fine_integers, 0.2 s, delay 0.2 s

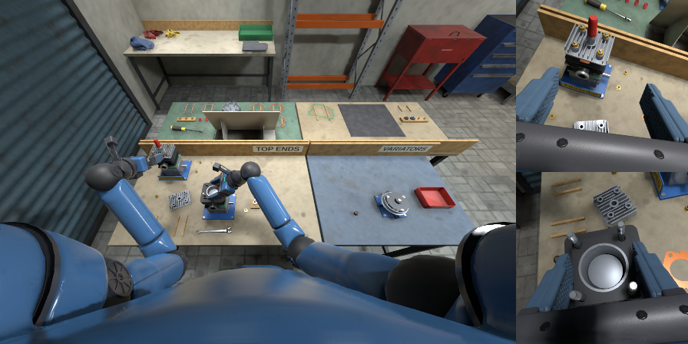R 457 199 184, 0 77 -64, 100 -1 0, 68. L 522 438 323, 78 12 -62, 15 -99 0, 94. Base. Head 0 56. Camera 103 1 851, 56 0 -83, 0 -100 0
45695,19876,18437,-17086,-16956,-7910,6766,52203,43765,32272,-27612,-2165,-13407,9400,0,0,0,2,9771

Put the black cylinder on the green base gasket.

45618,19785,17609,-17065,-16936,-7928,5773,52103,43708,32345,-27601,-2161,-13421,9400,0,9,1,-12,9764
